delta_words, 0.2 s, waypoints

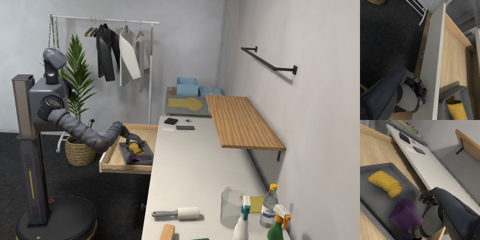R -259 929 1888, 9 99 5, 83 -10 55, 70, tips 15 4 124, 21 88 126, 4 89 125, -12 90 122, -27 91 108. L -484 1012 2120, 94 29 -19, 7 -69 -72, 17, tips 15 -31 123, 21 -62 124, 3 -64 124, -13 -62 122, -27 -63 110. Base. Camera 1042, 2 35 94, 100 -6 0

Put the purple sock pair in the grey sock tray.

R left 3 down 5 near 2 tipaway 0 close 8t500503500i500496500m500495500r500495500l500495501 L left 2 down 1 away 2 tipaway 0 close 15t502468485i500512497m501516490r500500500l500500500 B500500500
